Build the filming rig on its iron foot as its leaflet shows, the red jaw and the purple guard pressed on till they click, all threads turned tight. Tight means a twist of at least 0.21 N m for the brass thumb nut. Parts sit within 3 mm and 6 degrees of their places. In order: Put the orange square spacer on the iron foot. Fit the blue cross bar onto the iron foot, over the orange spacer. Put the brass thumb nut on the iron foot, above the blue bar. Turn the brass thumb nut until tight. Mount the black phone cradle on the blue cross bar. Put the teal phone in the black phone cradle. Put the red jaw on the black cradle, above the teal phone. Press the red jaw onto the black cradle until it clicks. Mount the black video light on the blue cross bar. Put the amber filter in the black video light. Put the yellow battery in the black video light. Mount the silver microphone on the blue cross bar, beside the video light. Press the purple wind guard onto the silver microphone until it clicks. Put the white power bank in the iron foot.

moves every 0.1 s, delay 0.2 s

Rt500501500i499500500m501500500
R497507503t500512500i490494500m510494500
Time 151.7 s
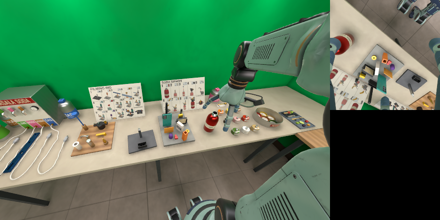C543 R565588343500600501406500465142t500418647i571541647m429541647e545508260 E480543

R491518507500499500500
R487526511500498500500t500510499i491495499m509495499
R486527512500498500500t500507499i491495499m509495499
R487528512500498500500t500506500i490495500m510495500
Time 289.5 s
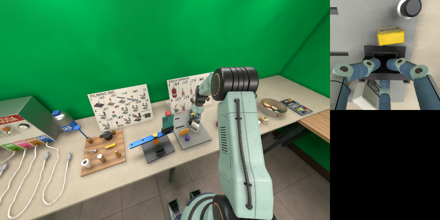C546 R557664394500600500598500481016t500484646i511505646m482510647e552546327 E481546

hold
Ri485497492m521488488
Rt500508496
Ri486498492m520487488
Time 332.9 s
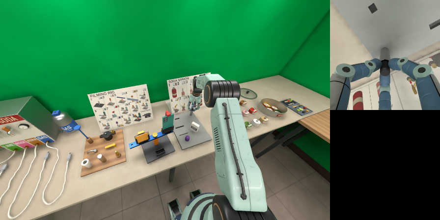C546 R556660416500600500425500566013t500486647i513508647m488507647e553563337 E481546

Rt500511494i484491490m515492490
Rt500512494i484491490m515492491
R500500500
hold
hold
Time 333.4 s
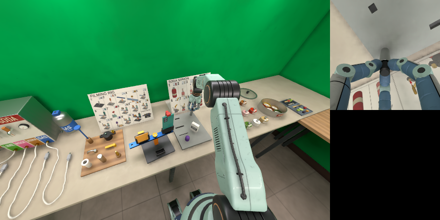C546 R556660416500600500425500566010t500487646i512507646m489506645e553563337 E481546

R493488499
R484477496
R466474492500499499500
R451478488
R443480487500499500500
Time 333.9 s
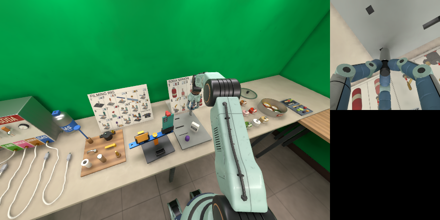C546 R548653414500600500425500566010t500487646i512507646m489506645e549557334 E481546

R442481486
R443480486500499500500
R443480486
R443480487500499501500
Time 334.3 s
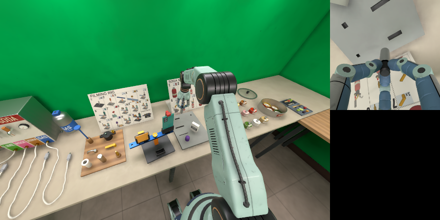C546 R524644407500600500424500565010t500487646i512507646m489506645e537549328 E481546

R443481486499499501500
R444480483499499500500
R446480478500499500500
R449479471500498500500
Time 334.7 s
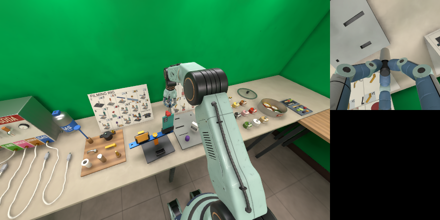C546 R499636401500600500423500564010t500487646i512507646m489506645e527546323 E481546

R454479465
R459479459500499501500
R465479455500499501500
R469479450
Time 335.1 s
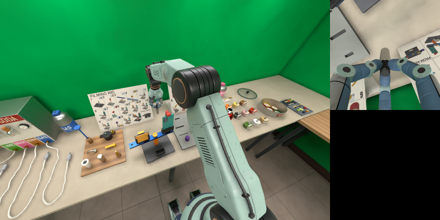C546 R479627386500600501422500562010t500487646i512507646m489506645e520538313 E481546

R471480448499499500500
R471480449
R471481449499499500500
R472481449
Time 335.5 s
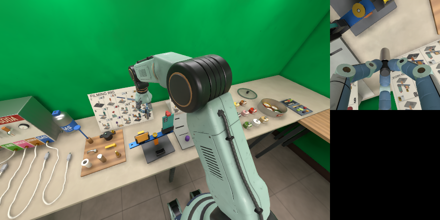C546 R466618363500600501421500561010t500487646i512507646m489506645e518528300 E481546

R472482449500499500500
R472490449500498500500
R474502452
R483526469499499500500
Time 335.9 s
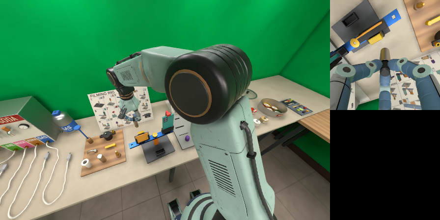C546 R455611344500600501420499560010t500487646i512507646m489506645e517522288 E481546

R493547487499499500500
R498548498
R500536500
R501520500
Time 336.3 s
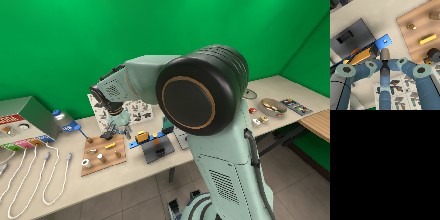C546 R449627332501600500419500558010t500487646i512507646m489506645e512524289 E481546

hold
R500500500
hold
hold
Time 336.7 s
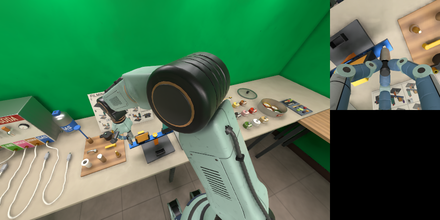C546 R449632332500600500419500558010t500487646i512507646m489506645e511526290 E481546

R501504499499499501500
R502508499
R502509499
R501507500499500500500
hold
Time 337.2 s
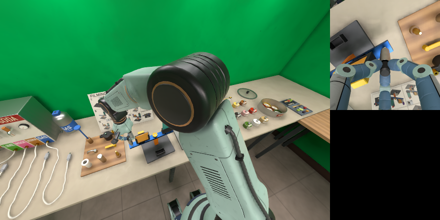C546 R450635332499600499418500558010t500487646i512507646m489506645e510526291 E481546

hold
hold
R500502500500499500500
R500503500499498501500
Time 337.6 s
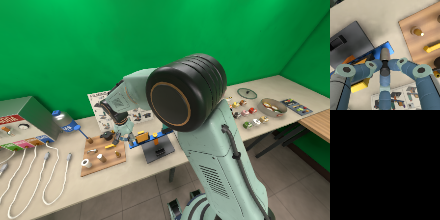C546 R450636332499600499418500558010t500487646i512507646m489506645e510527291 E481546

R500504501499498501500
R500504501500498500500
hold
R500500500500499500500
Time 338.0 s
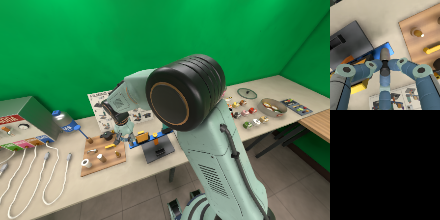C546 R450637332499600498417500555010t500487646i512507646m489506645e510527292 E481546

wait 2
Rt500509496i489493494m510494495
Rt500503498i496497498m504498498
Rt500499500i501501500m499501500
Rt500497500i503502500m497502500
Rt500497500i503502500m497502500
hold
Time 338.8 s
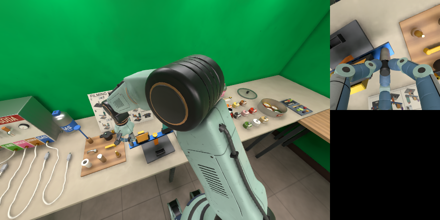C546 R450637332499600498416500555014t500484646i514508646m487507646e510527292 E481546

Rt500498500i502501500m498501500
Rm498501500
Rt500498500
Rt500498501m498501501
hold
